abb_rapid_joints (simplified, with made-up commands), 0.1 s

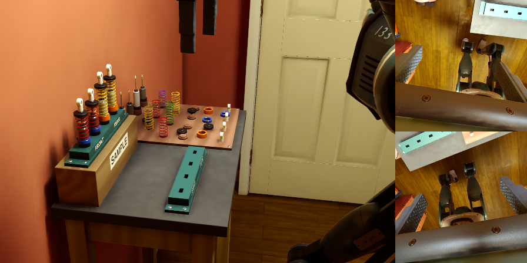R joints 149 18 -119 80 -35 98 -129, 408 -85 424, 0 0 -100, 0 -100 0, 110. L joints -27 137 52 91 132 -101 37, 413 267 388, 0 0 -100, 0 -100 0, 110. Torso joints 405. Base. Camera 231 922 547, 24 -87 -43, -96 -27 1
T_ROB_R: MoveAbsJ [149.5,17.5,-118.9,79.5,-35.1,97.6,-129.4], v10, fine, tool0;
T_ROB_R: g_MoveTo 110.0;
T_ROB_L: MoveAbsJ [-27.2,136.7,52.2,91.1,131.5,-100.8,36.8], v10, fine, tool0;
T_ROB_L: g_MoveTo 110.0;
Set_torso [404.9];
Set_base [0.0,0.0,0.0];

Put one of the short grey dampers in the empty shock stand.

T_ROB_R: MoveAbsJ [149.6,17.7,-118.9,79.7,-35.1,97.5,-129.3], v400, fine, tool0;
T_ROB_L: MoveAbsJ [-27.1,136.8,52.2,91.2,131.6,-100.9,37.0], v300, fine, tool0;
Set_base [35.2,27.4,2.0];
